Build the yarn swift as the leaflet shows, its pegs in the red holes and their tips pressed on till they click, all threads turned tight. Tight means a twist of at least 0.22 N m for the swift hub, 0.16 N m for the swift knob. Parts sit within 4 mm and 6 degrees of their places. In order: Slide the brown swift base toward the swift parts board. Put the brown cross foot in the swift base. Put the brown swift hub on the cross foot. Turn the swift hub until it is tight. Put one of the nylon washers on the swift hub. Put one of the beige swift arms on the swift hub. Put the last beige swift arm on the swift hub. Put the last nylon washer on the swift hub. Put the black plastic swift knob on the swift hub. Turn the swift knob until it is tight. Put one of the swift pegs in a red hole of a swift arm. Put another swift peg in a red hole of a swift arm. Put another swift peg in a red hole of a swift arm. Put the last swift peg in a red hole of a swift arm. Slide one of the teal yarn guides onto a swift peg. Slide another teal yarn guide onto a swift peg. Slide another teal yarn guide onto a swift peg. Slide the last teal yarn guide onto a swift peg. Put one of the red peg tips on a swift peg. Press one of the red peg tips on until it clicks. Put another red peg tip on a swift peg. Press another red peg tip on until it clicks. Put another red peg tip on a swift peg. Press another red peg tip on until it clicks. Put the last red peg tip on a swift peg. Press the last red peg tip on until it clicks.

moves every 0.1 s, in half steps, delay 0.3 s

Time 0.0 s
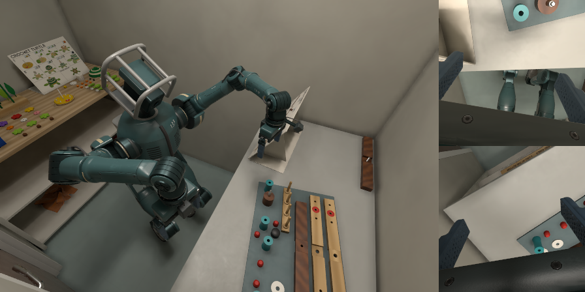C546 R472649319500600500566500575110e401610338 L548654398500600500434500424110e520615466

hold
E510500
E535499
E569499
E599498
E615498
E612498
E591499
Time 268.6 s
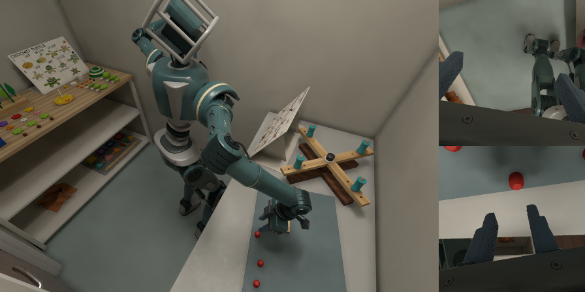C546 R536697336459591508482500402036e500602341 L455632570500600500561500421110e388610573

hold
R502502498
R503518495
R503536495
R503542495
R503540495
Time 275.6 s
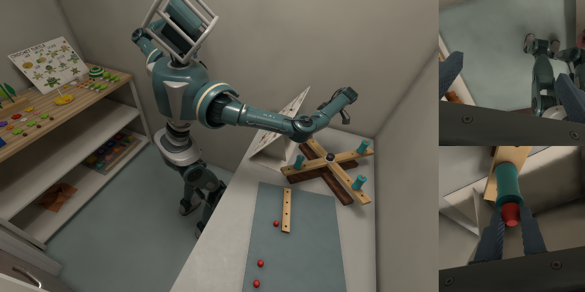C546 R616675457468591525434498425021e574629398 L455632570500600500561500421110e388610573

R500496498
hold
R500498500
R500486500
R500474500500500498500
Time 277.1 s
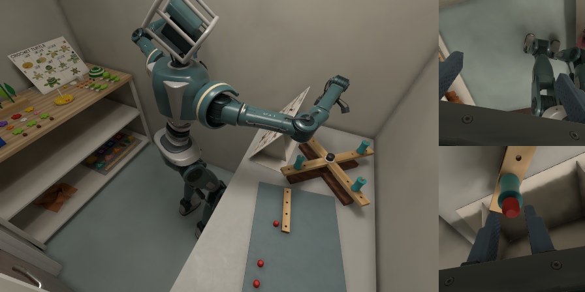C546 R617669456491599509433500425031e573625395 L455632570500600500561500421110e388610573

hold
R500502500500500500469
hold
R500500500
hold
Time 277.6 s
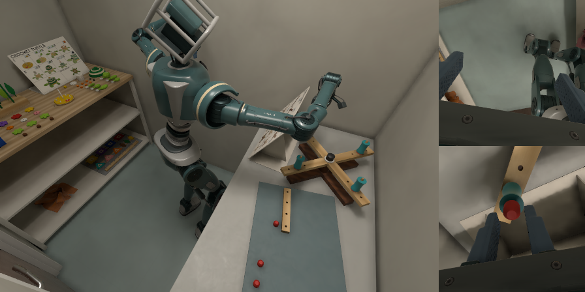C546 R617669456500600500433500425031e573624395 L455632570500600500561500421110e388610573

hold
hold
hold
R498506502498500500500
R498514502496500499500
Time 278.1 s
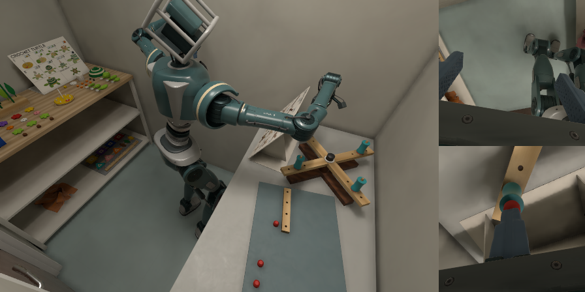C546 R617669456500600500433500425000e573624395 L455632570500600500561500421110e388610573

R499518504494500499500
R499518506493500497500
R499518504493500497500
R500520500
R500526500
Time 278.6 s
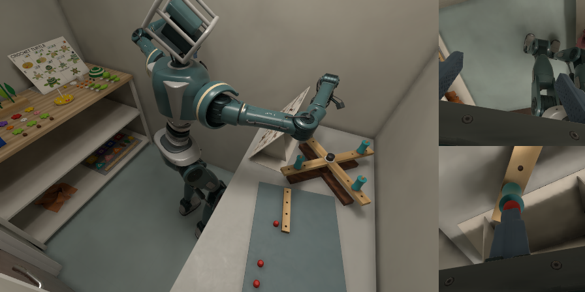C546 R617672457501600497433498425000e574625396 L455632570500600500561500421110e388610573

R500528498
R500522498498500502500
hold
hold
hold
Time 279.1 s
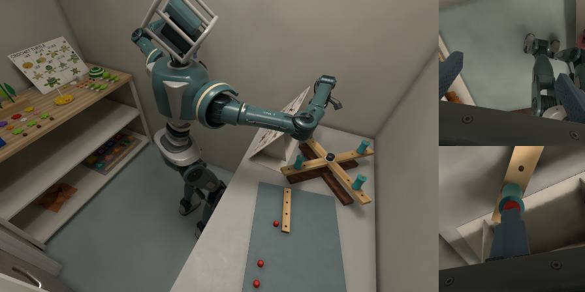C546 R616674457503600495433498425000e574626397 L454632570500600500561500421110e388610573

hold
R501508496
R501496496
R502482498
R500470498
R498458498
R494456491500500500536
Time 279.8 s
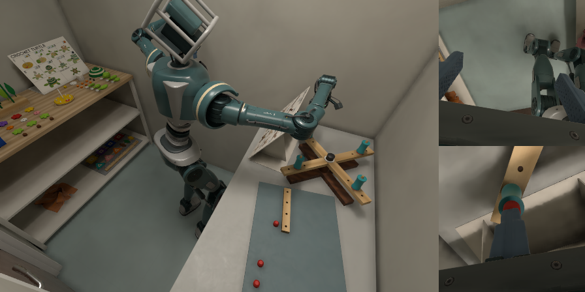C546 R617673457501600494433497425000e574625398 L455632570500600500561500421110e388610573

R484466466502498500500
R469478439502496502500
R454488413503496504500
R445496396505496505500
R441502389505496505500
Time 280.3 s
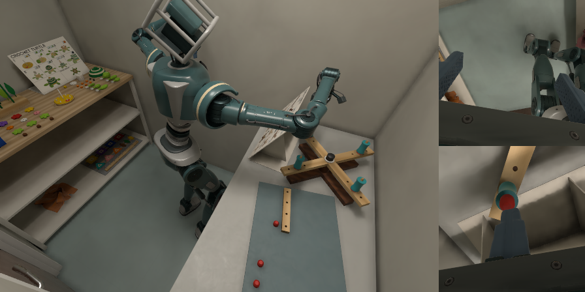C546 R615664454502600495434497425000e573622395 L455632570500600500561500421110e388610573

R439504387503494506500
R439506387503494508500
R441508387505494507500
R441510387505494505500e400480419
R439512389503496506500e394486430
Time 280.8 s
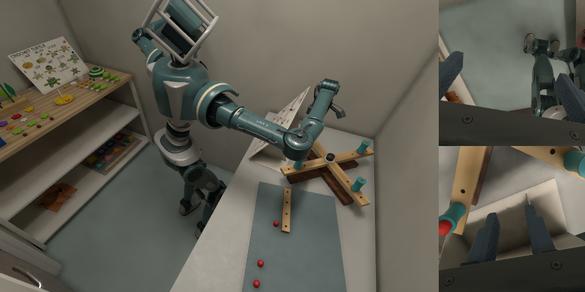C546 R600662426499600498437498422036e559621367 L455632570500600500561500421110e388610573

R440514391505496505500e392490442
R441514389505494505500
R441516389503494506500
R441518389503496506500
R442518391503496506500e399492484
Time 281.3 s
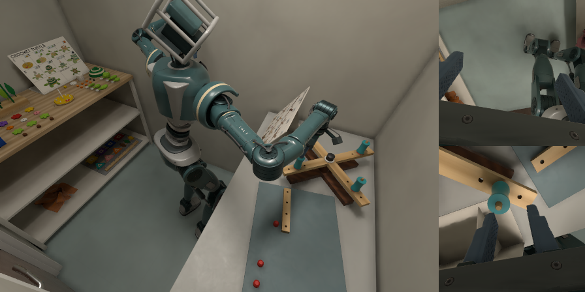C546 R582665393494600503442499419036e524615343 L455632570500600500561500421110e388610573

R443518390503494506500e413502491
R443520390503494506500e418502497
R443524390505494505500e427498501
R442526391503496506500e438502503
R443526390503496506500e452502505
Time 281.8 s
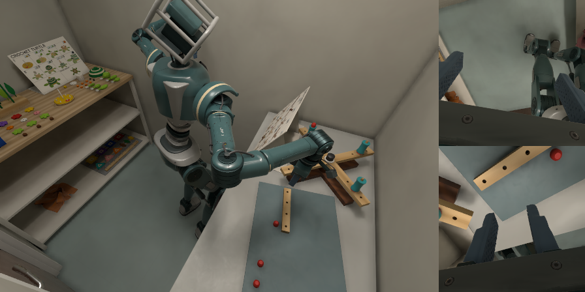C546 R568669365489599506445499416036e502614339 L455632570500600500561500421110e388610573

R443528390503494504500e460504505
R443530390503494504500e470506505
R444534392503494506500e482508503
R444538392503494506500e494514501
R447542396503494504500e508518497
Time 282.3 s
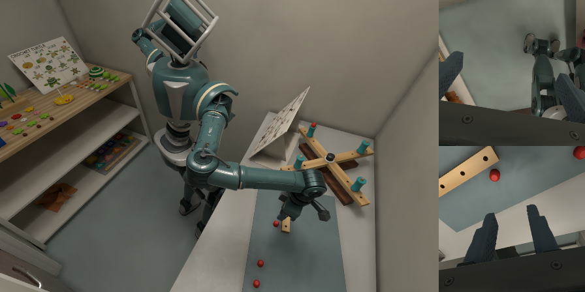C546 R552676335484598509449500414036e486614340 L455632570500600500561500421110e388610573

R449548397501494504500e517526495
R454558405501496504500
R461568418501496504500
R476562445
R491550471
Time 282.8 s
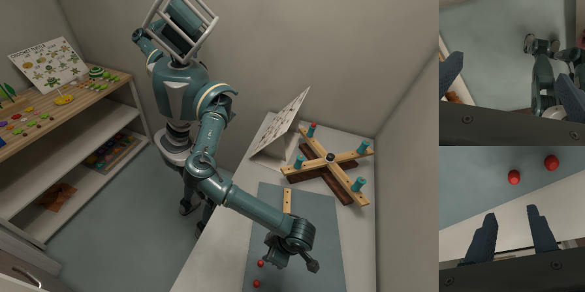C546 R536686306479597512453501412036e486619340 L455632570500600500561500421110e388610573

R500530488498498500500
hold
hold
hold
R498514500500508500500
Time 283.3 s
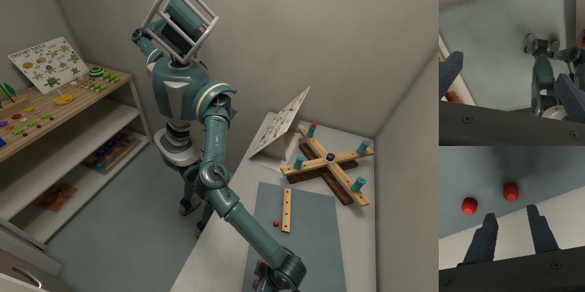C546 R529701292477597512455500411036e494627340 L455632570500600500561500421110e388610573

R496530501500516500500
R498538500500518500500
R498538500500516500500
R498536500
R500532500
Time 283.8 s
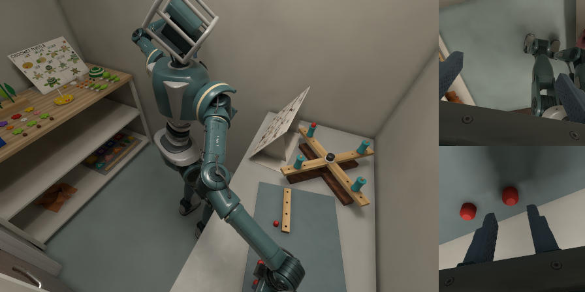C546 R529704293477597513450500413036e495629340 L455632570500600500561500421110e388610573

R502520500
hold
hold
R500498500500500500476
hold
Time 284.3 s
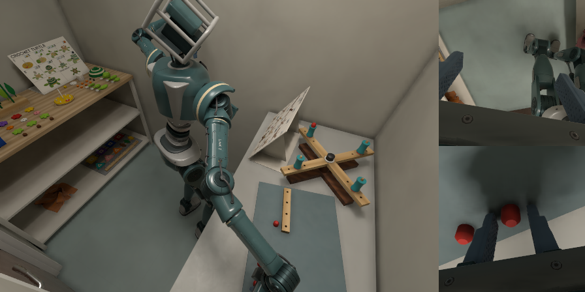C546 R528713292478597515444500417036e497634341 L455632570500600500561500421110e388610573

R500500500
hold
hold
hold
hold
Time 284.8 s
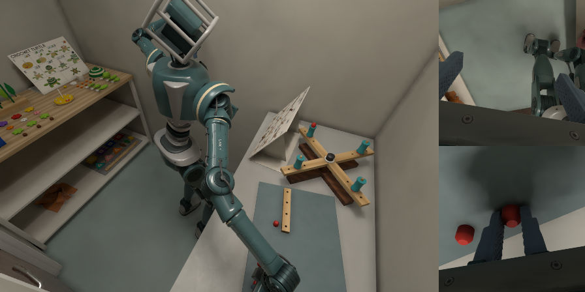C546 R528712292478597515444500417021e498634341 L455632570500600500561500421110e388610573

hold
R501482506
R505464515e473480499
R515452540e461468499
R528448564500498500500e457462500
R538446585e462464501
R544446596502498500500e474468501
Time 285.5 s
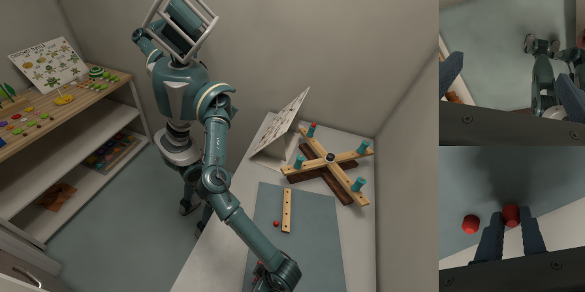C546 R530707295479597514444500417021e495632340 L455632570500600500561500421110e388610573

R545448600502496500500e482474501
R545452602502496502500
R545454604
R547456603500498500500e513488496
R547458603500496500500
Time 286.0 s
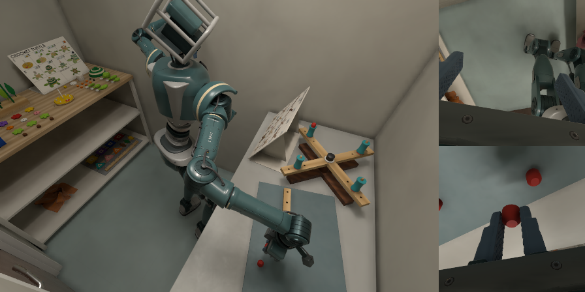C546 R541693319479597513447500415021e486622340 L455632570500600500561500421110e388610573

R547460603502496500500
R547462603502496502500e546496496
R547462603e552500497
R549462603500496500500e563502499
R547464603500496500500
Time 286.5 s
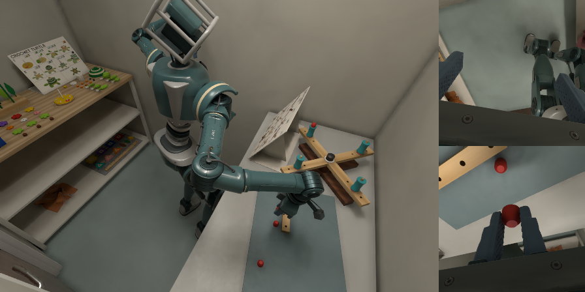C546 R554682347478597513449500414021e490618340 L455632570500600500561500421110e388610573

R550466605
R547468603500496500500e581502510
R547472603e591508518
R550474605502496500500e594506526
R548480599e593504532
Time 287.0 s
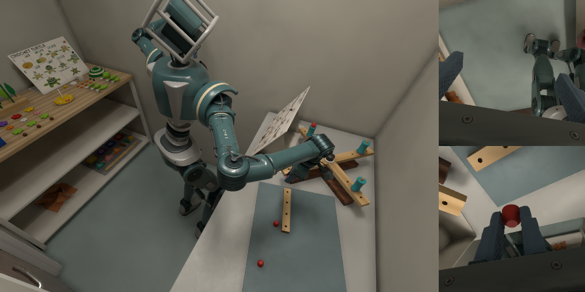C546 R567672376477597512452499412021e508617340 L455632570500600500561500421110e388610573

R543490592500498500500
R531504570500498500500
R520514543
R509510519
R503504504
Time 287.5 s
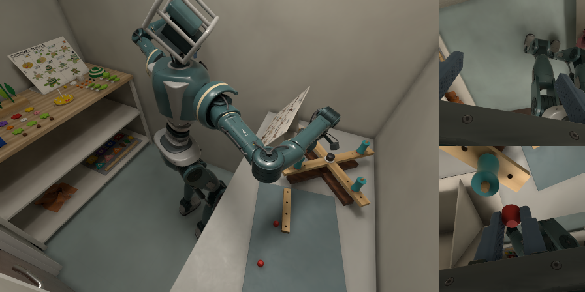C546 R580668403476597511455500411021e533619347 L455632570500600500561500421110e388610573

hold
hold
R513500494
R528502487
R530508486
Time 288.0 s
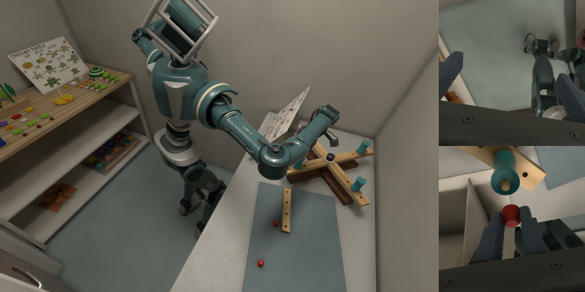C546 R581669407477596512455500411021e538619350 L455632570500600500561500421110e388610573

R522512488
R513512494
R504510499
R498510500501500496500
R496510499501500494500
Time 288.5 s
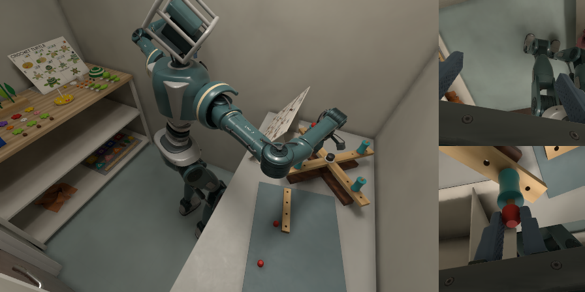C546 R587672404476596512455500411021e541619351 L455632570500600500561500421110e388610573

R496512499501500494500
R496514499503500493500
R498514498
R500512498
R500508500
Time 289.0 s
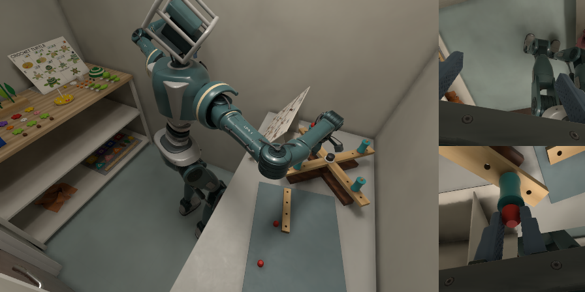C546 R587674404480597512455502411021e539619350 L455632570500600500561500421110e388610573

hold
hold
R502498500498500502500
R504492501499500504500
R506490501497500507500
R506488501497500507510
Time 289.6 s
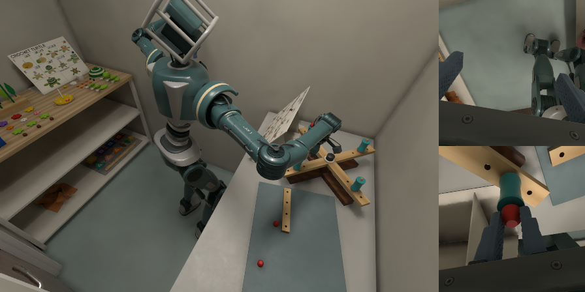C546 R586675403482597513455504411021e538618349 L455632570500600500561500421110e388610573

R502492502499500504500
hold
R500500500
R500498500
R500486500
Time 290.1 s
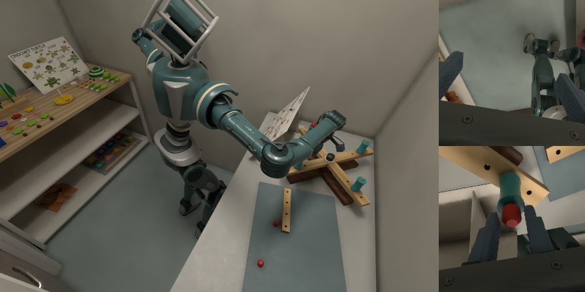C546 R587673404477597512455500411031e541619351 L455632570500600500561500421110e388610573

R500474500497500496500
R502480500493500485500
R502490500487500476500
R502496500484502470500
R502498500487502472500
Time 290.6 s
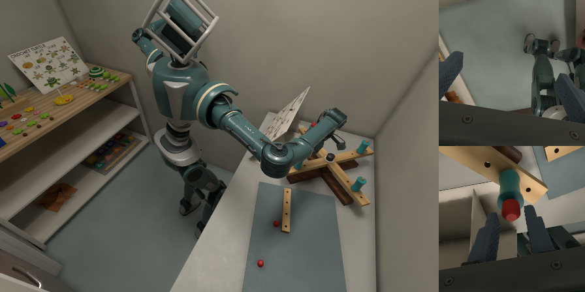C546 R587670404479597510455500411031e540618351 L455632570500600500561500421110e388610573

R502498500493500483500
hold
hold
R500502500500500500470
hold
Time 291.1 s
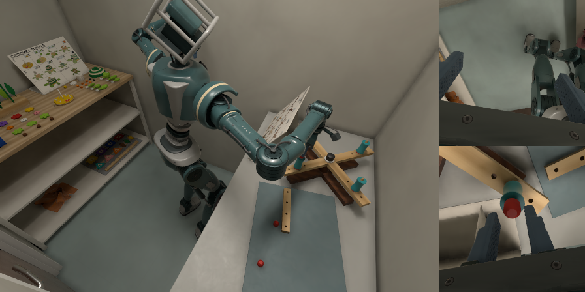C546 R588668404500600500455500411031e536618349 L455632570500600500561500421110e388610573

hold
hold
hold
hold
hold
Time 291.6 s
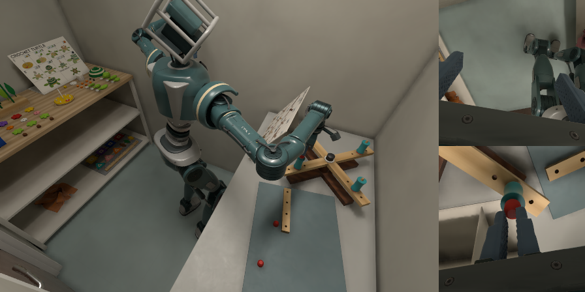C546 R588669404500600500455500411007e536618349 L455632570500600500561500421110e388610573

R498506498
R496514499500500498500
R494518499501500494500e486506490
R493518497503500491500
R496520499503500493500
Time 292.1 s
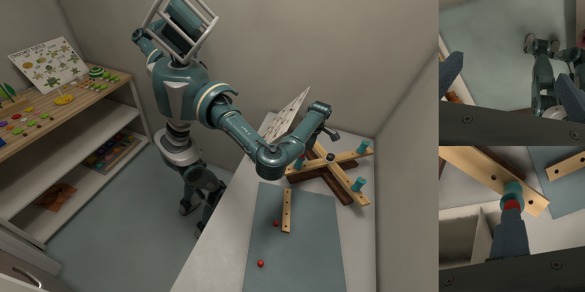C546 R588670403500600500455500411000e536618349 L455632570500600500561500421110e388610573

R498524498501500496500
R502526500
R502526500
hold
hold
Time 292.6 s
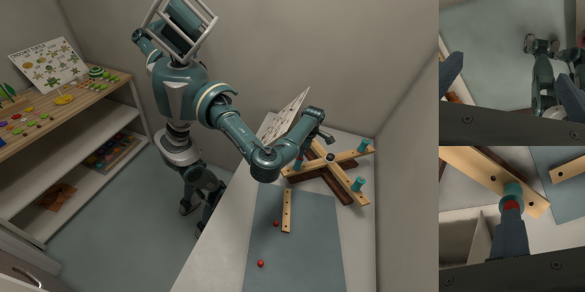C546 R586673403507600502455505411000e532618347 L455632570500600500561500421110e388610573

R504524497
hold
R504522497
R504510497
R504498497
R504486499
R500476498
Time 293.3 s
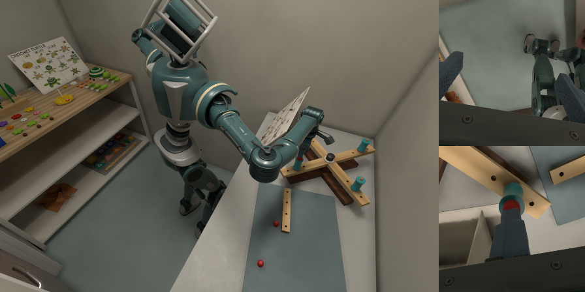C546 R586673403507600502455505411000e532618347 L454632570500600500561500421110e388610573

R489472484500504502500
R479476463503508506536
R464490435506516509500e437502475
R451504411506520511500e411502471
R443514401506522513500e404504475
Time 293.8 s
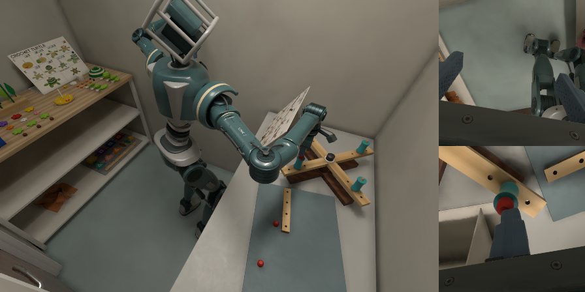C546 R585668401505600502453504412000e531618346 L455632570500600500561500421110e388610573

R441520397509524515500e403502483
R443524399509524515500e406500489
R443528397508524513500e414502495
R443530399510524512500e423504500
R445532398510524512500e438504503
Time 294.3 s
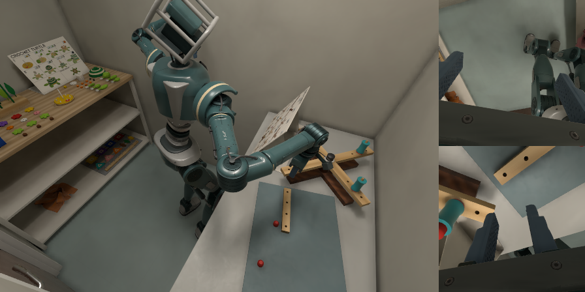C546 R569671373494599510434503425036e503619339 L455632570500600500561500421110e388610573

R445534400510524512500e450504503
R446536402510524512500e460506505
R447536400512524510500e472512505
R448538402512522508500e484516503
R448544402512522508500e498498500
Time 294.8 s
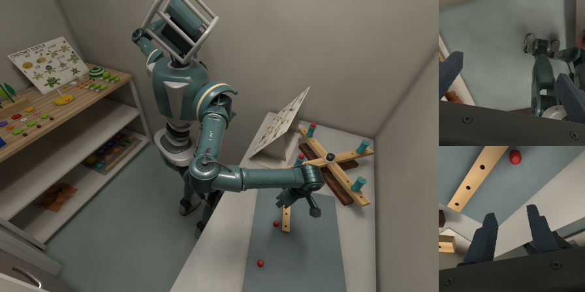C546 R555679348487597521420502440036e489620340 L455632570500600500561500421110e388610573

R450546403512522508500e516498497
R453548407510522508500e530516495
R458552416509520506500e534532498
R470550438507514505500e536536499
R483542462505508503500
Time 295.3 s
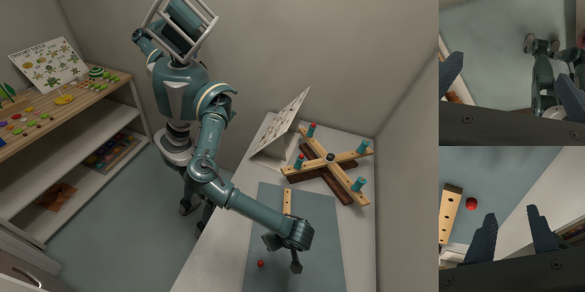C546 R541690321485592536409501459036e486621340 L455632570500600500561500421110e388610573

R493524483500504502500
hold
hold
hold
R502518500
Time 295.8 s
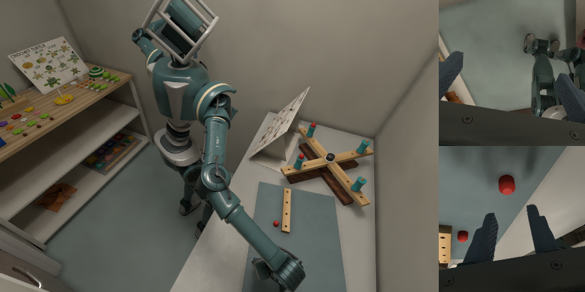C546 R534700309486590542405500468036e494629340 L455632570500600500561500421110e388610573

R502536500
R504544499
R502542500
R500534502
R500526502
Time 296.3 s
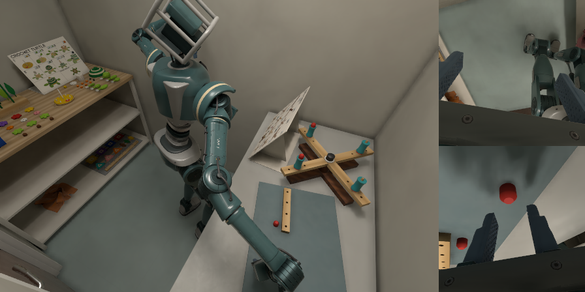C546 R534706309486590542405500468036e497633340 L455632570500600500561500421110e388610573

R500514500
hold
hold
R500500500500500500476
hold
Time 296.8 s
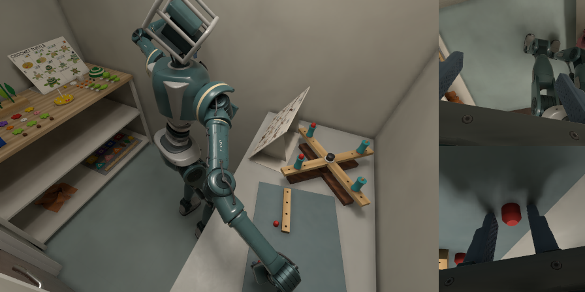C546 R534712309486590541405500468036e498636341 L455632570500600500561500421110e388610573

hold
hold
hold
hold
hold
hold
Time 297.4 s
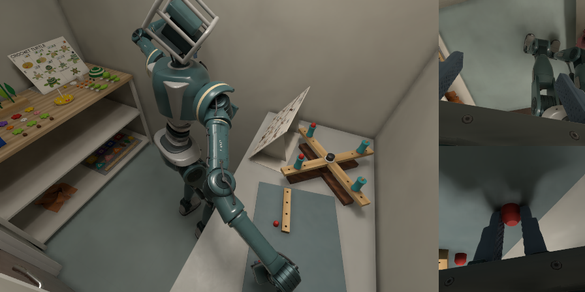C546 R534712309486590541405500468021e499636341 L455632570500600500561500421110e388610573

R507480503500502500500
R516458511500504500500
R540442527500508500500
R563436543502514500500e491472497
R581434556502516500500e504476497
R590434561500518500500e512476498
R595438564500520500500e524478498
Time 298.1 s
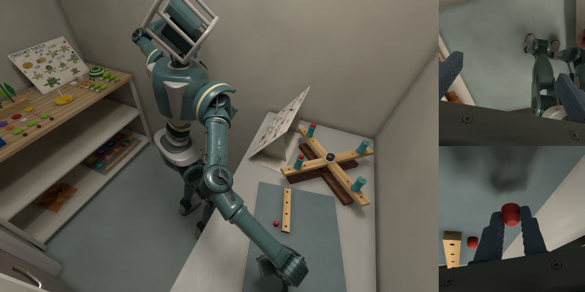C546 R543701314489590542403500474021e496630340 L455632570500600500561500421110e388610573

R595442564502520500500e534482498
R597444564502520500500e539486501
R597446566500520502500e543488504
R597446566500522502500e550488505
R597450566500522500500e556488506
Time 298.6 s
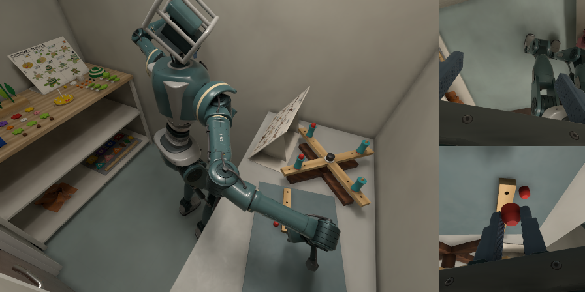C546 R566686330496590543400500490021e501625339 L455632570500600500561500421110e388610573

R599452565500520500500e563490511
R602452567500520500500e570490516
R601458565500522500500e569490520
R602460567500522500500e574494527
R602464567500522500500
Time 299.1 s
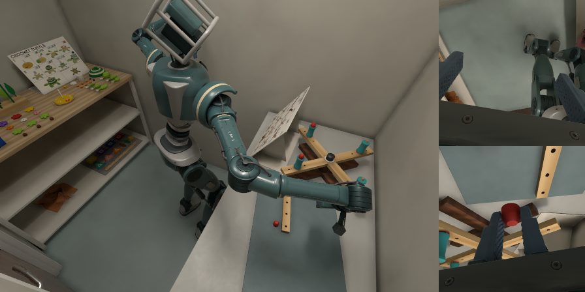C546 R593672348504590543400500510021e516621341 L455632570500600500561500421110e388610573

R604466569500522498500
R604474569500522498500
R606484568500522500500
R599502563500520500500
R588520557500518498500
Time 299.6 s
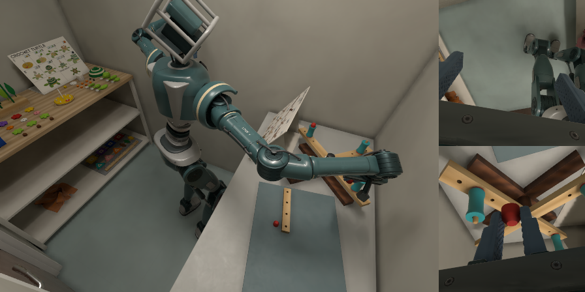C546 R621662367513590542405500530021e537619349 L455632570500600500561500421110e388610573

R557536536500512498500
R530542517500506498500
R511528502
R502510500500502500500
hold
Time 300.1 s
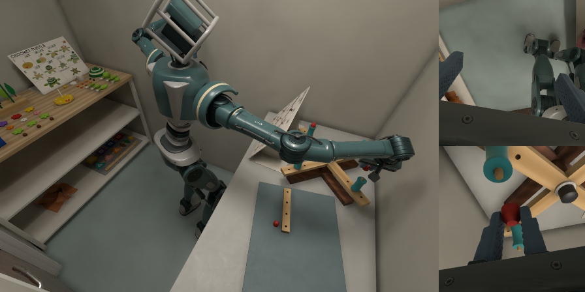C546 R643668381519590539410500544021e558620366 L455632570500600500561500421110e388610573

hold
R493502483
R486504470
R486508466
R489510475
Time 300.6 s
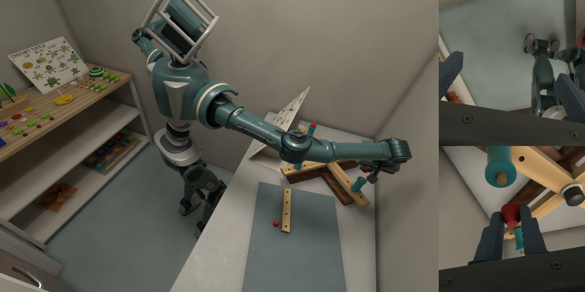C546 R644669381520590539411500545021e558620366 L455632570500600500561500421110e388610573

R494512487
R497512494
R502510498502500500500
R502510498504500501500
R501512496507500503500
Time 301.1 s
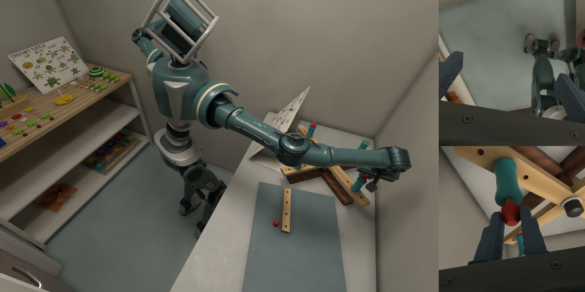C546 R641672374520590539411500545021e555620363 L455632570500600500561500421110e388610573

R501514496506500501500
R502512498504500501500
R502510500
hold
R500508500
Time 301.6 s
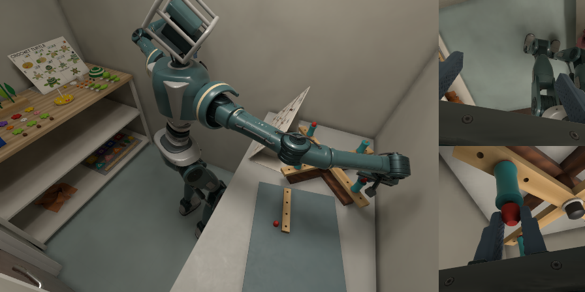C546 R641675373519588543411497545021e557621365 L455632570500600500561500421110e388610573

hold
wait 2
R500500500498500500500
R498494502494500499500
R499490504491500497500
R499488506493500497510
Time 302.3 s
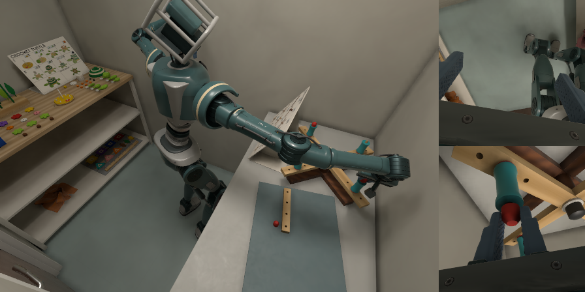C546 R641675373519588544411497545021e558622366 L455632570500600500561500421110e388610573

R499492504498500498509
hold
hold
R500498500
R500486500
